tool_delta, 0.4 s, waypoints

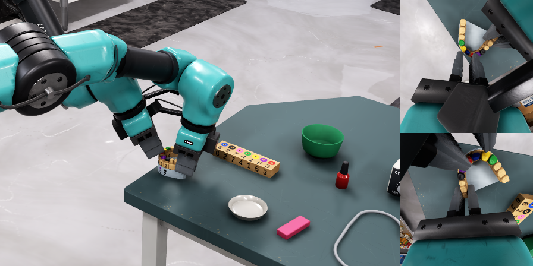R 18 726 1165, -16 99 5, 27 0 96, 11. L -54 705 1199, 44 89 11, 23 0 -97, 16. Camera 757, 3 49 87, 100 -6 0

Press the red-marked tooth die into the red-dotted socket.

R500500500500500500497 L496499507500501500499
